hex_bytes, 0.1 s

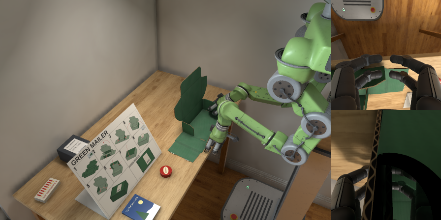R 261 1017 1260, -53 77 36, -53 3 -85, 6, tips 18 -11 128, 18 10 127, -18 9 127, -18 -13 128. L 223 989 911, -15 99 0, -55 -8 -83, 13, tips 19 15 131, 18 -15 131, -18 -15 131, -18 15 131. Base. Camera 1042, -1 63 78, 100 1 0

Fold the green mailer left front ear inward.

800800800800800800FFF8008008008008008008008008008008008007AC81782F7F88187F5E43800800800800800800800800800800800800800800800
